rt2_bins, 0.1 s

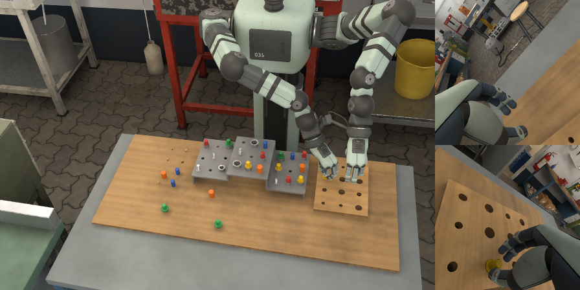R 442 241 902, 0 0 -100, 64 77 0, 21, tips 13 23 105, 20 57 105, 5 56 106, -8 34 55. L 572 302 1053, 0 -1 -100, -100 -9 0, 26, tips 12 -19 104, 20 -58 105, 5 -59 105, -8 -34 55. Base. Camera 1514 213 2103, -67 -21 -71, -23 97 -7

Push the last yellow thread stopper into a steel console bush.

0 129 128 126 128 128 128 220 128 129 128 128 127 127 128 126 128 128 128 128 128 128 128 128 128 128 171 128 128 128 128 128 128 128 128 128 128 128 128 128 128 128
